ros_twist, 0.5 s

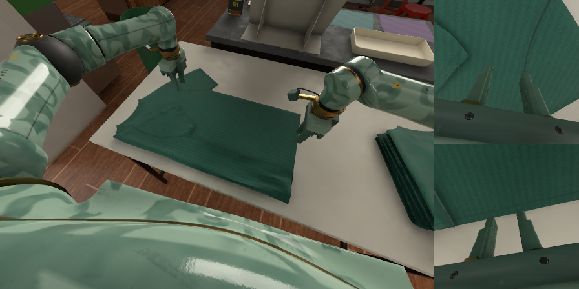R 471 -185 76, -1 -1 -100, 99 -11 -1, 30. L 611 305 67, 1 -1 -100, 100 -10 1, 40. Base. Head 15 62. Camera 153 17 490, 45 12 -88, 26 -97 0

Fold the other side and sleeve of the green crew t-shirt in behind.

right_twist: {linear: {x: 0.000, y: 0.000, z: 0.000}, angular: {x: 0.00, y: 0.00, z: 0.00}}
right_gripper: {position: 0.030}
left_twist: {linear: {x: 0.000, y: 0.000, z: 0.000}, angular: {x: 0.00, y: 0.00, z: 0.00}}
left_gripper: {position: 0.040}
cmd_vel: {linear: {x: 0.066, y: 0.003}, angular: {z: -0.183}}
head: {pan: 0.00, tilt: 0.00}
